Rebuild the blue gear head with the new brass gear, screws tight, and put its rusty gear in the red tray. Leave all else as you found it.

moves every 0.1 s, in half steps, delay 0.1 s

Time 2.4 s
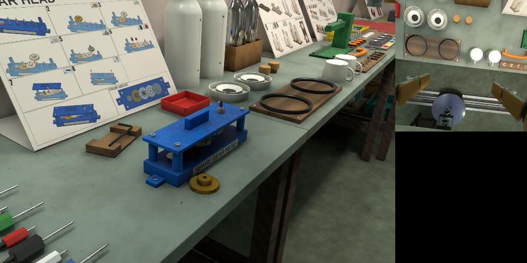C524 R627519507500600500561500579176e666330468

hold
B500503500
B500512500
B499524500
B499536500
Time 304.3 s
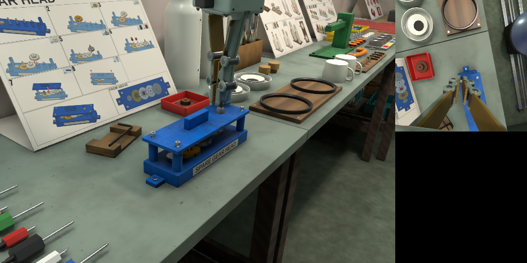C524 R515558426499600500540500408007e573375399

R500500500502580499507
R500500500500558500500
R500500500500526500500
R500500500500506500500
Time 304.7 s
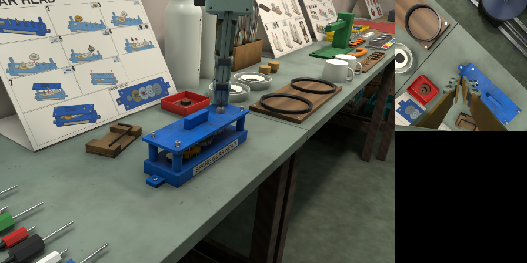C524 R515558426500600500492500400010e573375399

hold
hold
R500500500500494500500
R500500500500466500500
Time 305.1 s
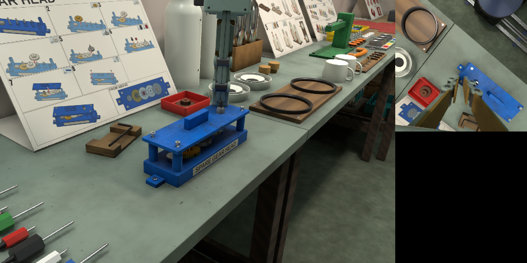C524 R515558426500600500491500400014e573375398

R500500500500436500500
R500500500500420500500
R500500500500418500500
R500500500500420500500
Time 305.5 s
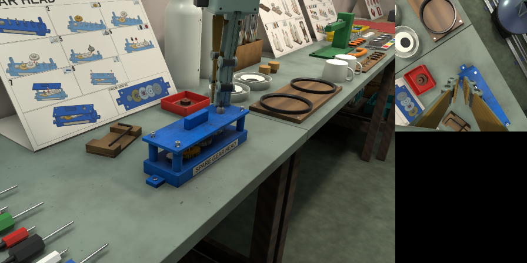C524 R515558426500600500538500408014e573375399

R500500500500420500500
R500500500500418500500
R500500500500420500500
R500500500500420500500
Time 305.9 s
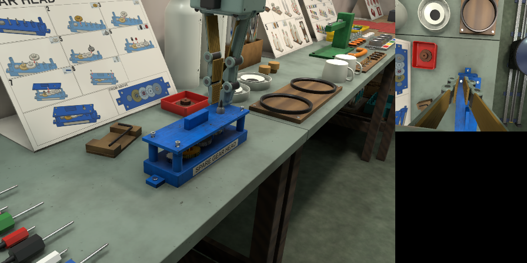C524 R515558426500600500585500447014e573375399

R500500500500420500500
R500500500500420500500
R500500500500418500500
R500500500500418500500
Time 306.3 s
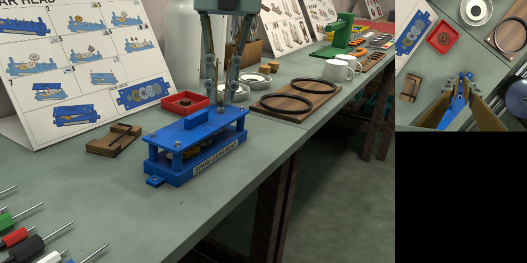C524 R515558426500600500600500505014e573375399

R500500500500420500500
R501500502500420500500
R501500502500420500500
R500500500500420500500
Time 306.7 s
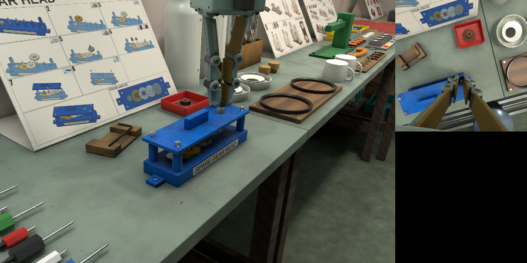C524 R515558426500600500579500562014e573375399

R499500498500420500500
R500500500500418500500
R500500500500418500500
R500500500501420502500
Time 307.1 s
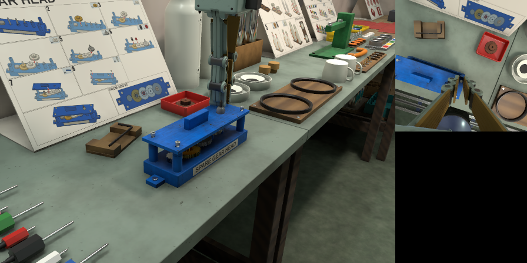C524 R515558426500600499529501596014e573375399

R500500500501420502500
R500500500500420500500
R500500500500420500500
R500500500500418500500
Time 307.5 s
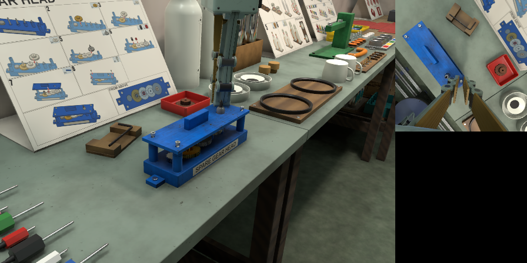C524 R515558426500600499469500595014e573375399

R500500500500418500500
R500500500500420500500
R500500500500420500500
R500500500501420502500
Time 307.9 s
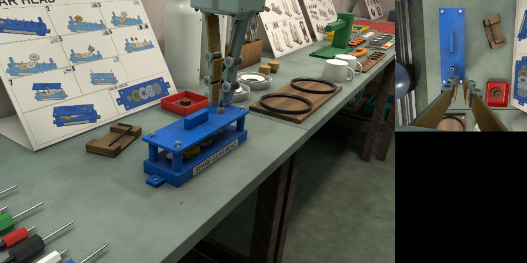C524 R515558426500600499420500559014e573375399

R500500500501420502500
R500500500500420500500
R500500500500420500500
R500500500500420500500
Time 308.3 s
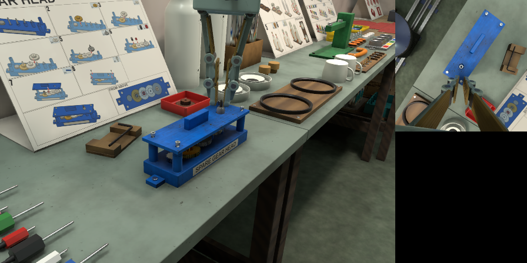C524 R515558426500600500400500502014e573375399

R500500500500420500500
R498500501500418500500
R500500500500418500500
R502500499500440500500
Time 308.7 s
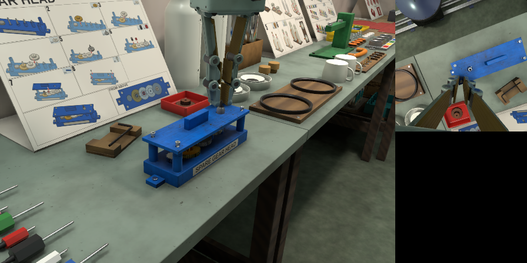C524 R514558426500600500417500444014e573375399

R500500500500474500500
hold
R500500500500502500493
hold
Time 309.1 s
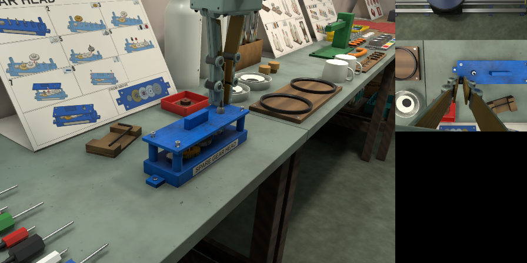C524 R515558426500600500429500429014e573375399

hold
hold
hold
R500500500500500500497
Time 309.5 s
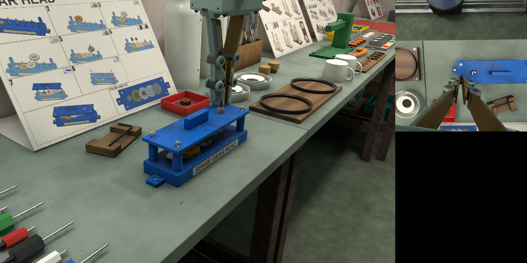C524 R515559426500600500429500430008e573375399

hold
hold
R500500500500534500500
R500500500500568500500
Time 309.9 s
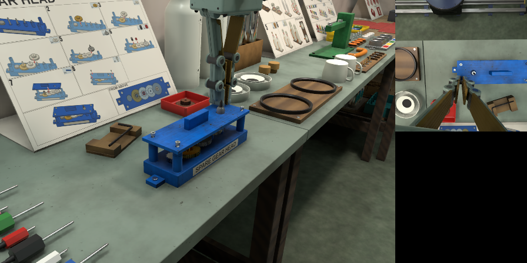C524 R515559426500600500422500437007e573375399

R500500500500580500500
R500500500500580500500
R500500500500580500500
R500498500500580500500
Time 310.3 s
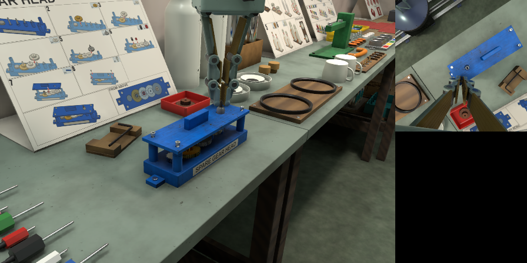C524 R515559426500600500400500492007e573375399

R500498500500582500500
R500498500500582500500
R500498500500580500500
R500498500500580500500
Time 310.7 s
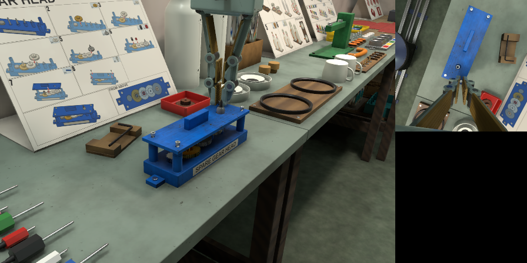C524 R515559426500600500414500551007e573375399

R500498500500580500500
R500498500500580500500
R500498500500582500500
R500498500500582500500
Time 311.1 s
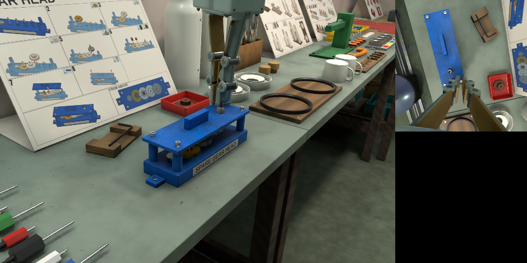C524 R515559426500600500460499591007e573375398

R500498500498582501500
R500498500498580501500
R500498500499580498500
R500498500499580498500
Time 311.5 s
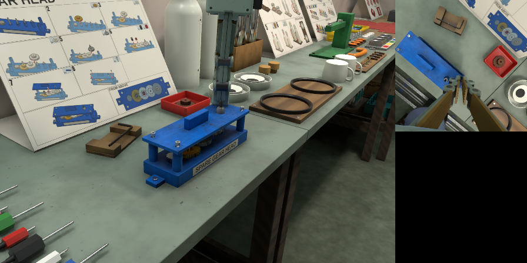C524 R515559426500600500520500598007e573375399

R500498500500580500500
R500498500501580502500
R500498500500580500500
R500498500500580500500
